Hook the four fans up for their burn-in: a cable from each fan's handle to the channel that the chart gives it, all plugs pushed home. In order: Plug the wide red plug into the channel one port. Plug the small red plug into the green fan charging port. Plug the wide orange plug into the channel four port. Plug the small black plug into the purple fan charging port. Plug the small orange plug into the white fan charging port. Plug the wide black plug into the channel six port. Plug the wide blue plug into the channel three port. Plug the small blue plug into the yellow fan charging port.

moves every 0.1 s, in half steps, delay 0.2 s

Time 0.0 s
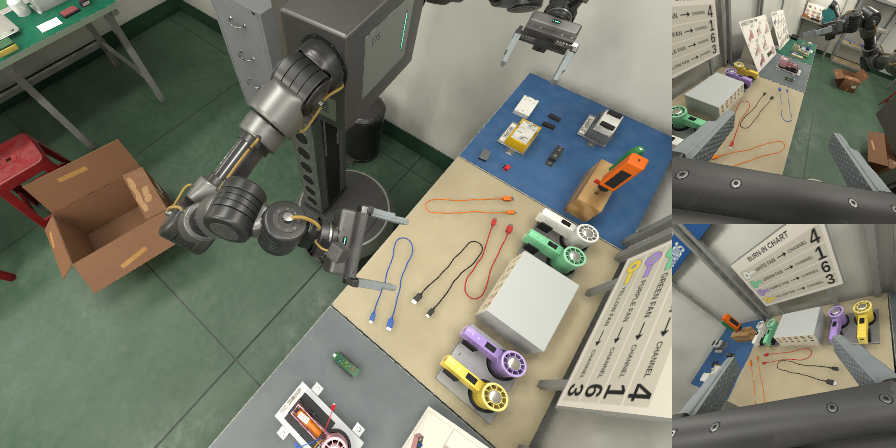C564 R529637305593538494480536409110e422651327 L613631418452538421414496550110e645642523

hold
R500494500 L500494500
R500480500e500480500 L500480500e500480500
R500462500e500462500 L500462500e500462500
R500452500e500452500 L500452502e500452500
R498454502e500454500 L500454502e500454500
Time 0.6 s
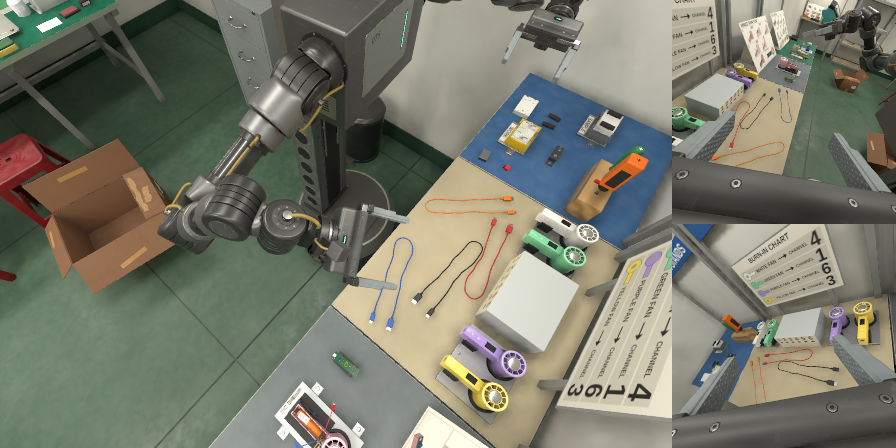C564 R529634305593537494480536409110e422649327 L613628418452538421414496550110e645640522

R500460500e500460502 L500460500e498458502
R500476500e500474502 L500476500
hold
L500500500
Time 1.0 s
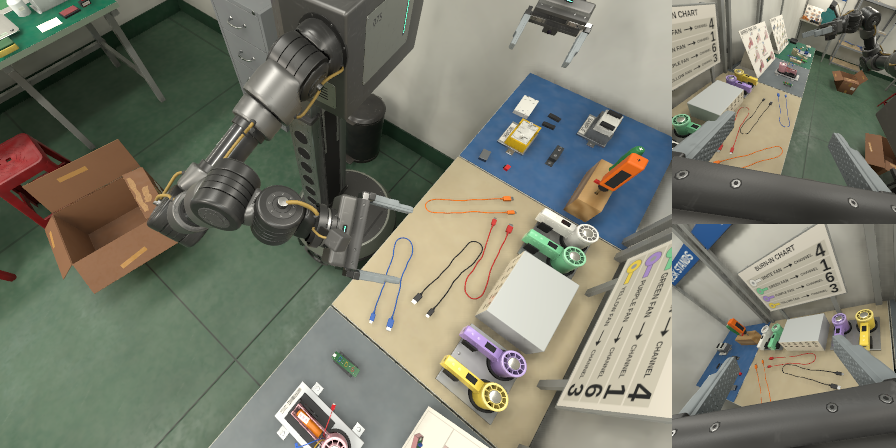C564 R529625305593538494480536409110e422640327 L613619418452538421414496550110e645631523

hold
hold
hold
hold
R502500500
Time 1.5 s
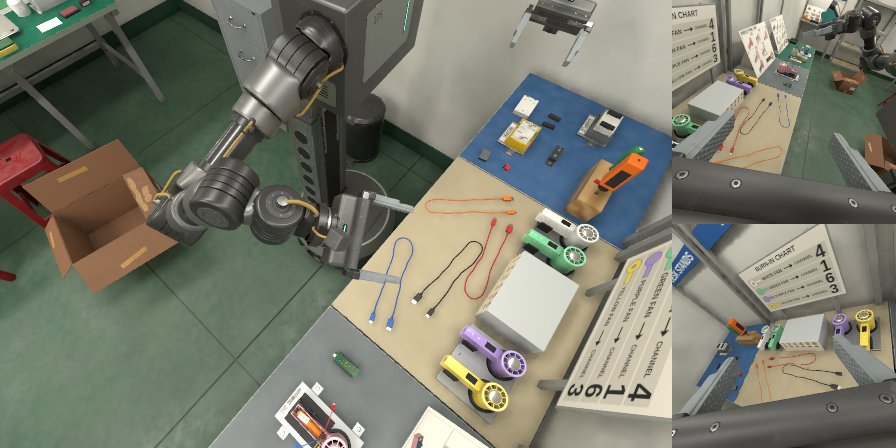C564 R529625305593538494480536409110e422639327 L613619418452538421414496550110e645630523

R504502499
R508506499502498498500
R512512498506496497500e510514498
R516516497508496497500e516522497
R520520496507494495500e516524499
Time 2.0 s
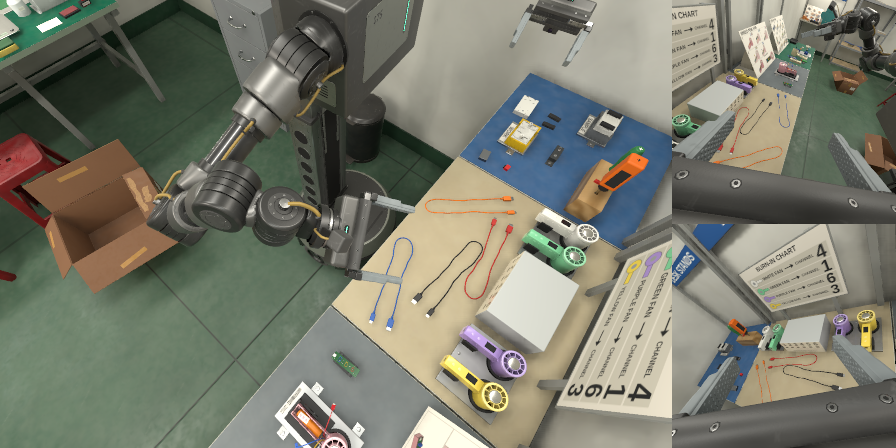C564 R530626305593537495481537409110e422639327 L613619418452538421414496550110e645630523

R526524495507494493500e518526499
R532530496507492493500e524530498
R538532497509492492500e530532495
R543536500509490492500e534534496
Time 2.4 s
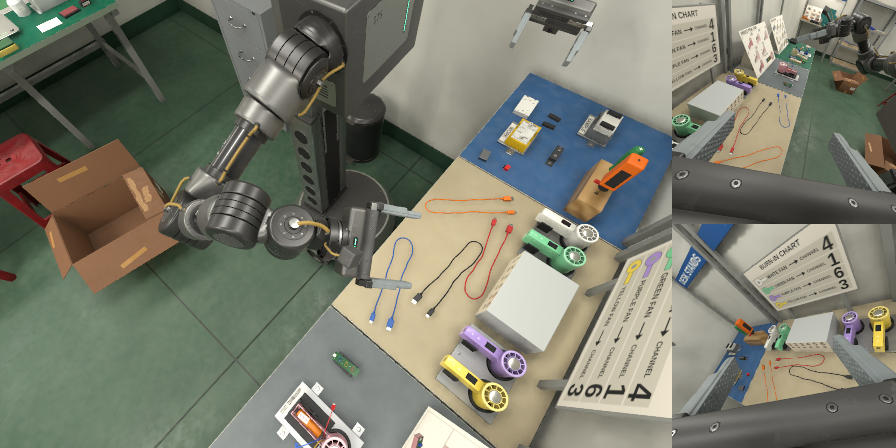C564 R534630304594533501486542410110e425643326 L612619418452538421414496550110e645630523

R551540503509490492500e541536493
R558544506509488492500e546538494
R567548510508488490500
R574550517508486490500
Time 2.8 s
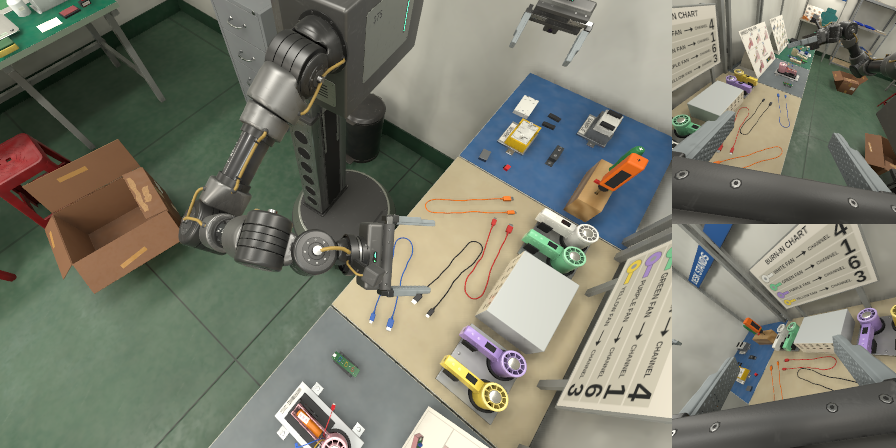C564 R544638304595528510495548412110e432650325 L612619418452539421414496550110e645630523

R582552524509484492500
R587554529507482493500
R594556538503482493500e573530487
R598556545501482494500e575522487
